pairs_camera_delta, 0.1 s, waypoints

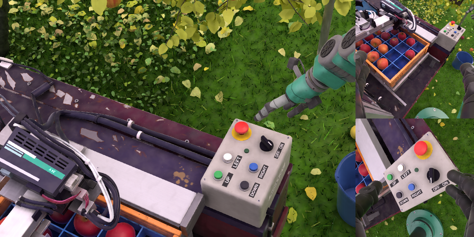R 244 -14 1168, -44 46 77, 81 -17 56, 91, tips 0 -55 146, 12 53 147, -12 53 147. L -135 437 583, -4 -34 94, 97 -24 -5, 126, tips 0 75 145, 12 -74 147, -12 -74 147. Camera 1964, -12 -61 -78

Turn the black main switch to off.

R: position x=+10 y=-26 z=-37 rotation rx=+2.6 ry=-12.0 rz=+8.7 grip=+35 thumb thumb_x=+0 thumb_y=-20 thumb_z=+0 index index_x=+0 index_y=+21 index_z=+0 middle middle_x=+0 middle_y=+21 middle_z=+0 | L: position x=+0 y=+0 z=+0 rotation rx=+0.0 ry=+0.0 rz=+0.0
